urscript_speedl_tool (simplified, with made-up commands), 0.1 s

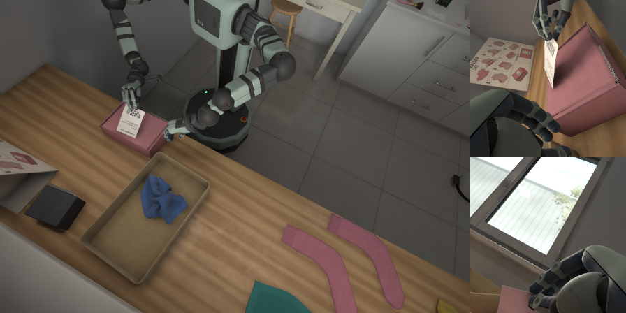R -301 768 577, 14 51 -85, -23 -82 -53, 0, tips 12 34 105, 20 44 105, 5 48 105, -8 35 53. L -136 787 475, -14 99 0, 99 14 -3, 16, tips 13 -25 105, 17 -54 105, 3 -54 105, -11 -54 102. Base. Camera 1664, 10 89 45, 99 -11 0

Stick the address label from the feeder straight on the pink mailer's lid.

right: speedl(in_tool([-0.005, -0.047, 0.000, -0.03, -0.10, 0.06]), a=5)
right: rq_move(255)
right: set_thumb([0.000, 0.000, 0.000])
right: set_index([0.000, 0.000, 0.000])
right: set_middle([0.000, 0.000, 0.000])
right: set_ring([0.000, 0.000, 0.000])
left: speedl(in_tool([0.000, 0.000, 0.000, 0.00, 0.00, 0.00]), a=5)
left: rq_move(203)
left: set_thumb([0.000, 0.000, 0.000])
left: set_index([0.000, 0.000, 0.000])
left: set_middle([0.000, 0.000, 0.000])
left: set_ring([0.000, 0.000, 0.000])
set_base([0.000, 0.000, 0.00])
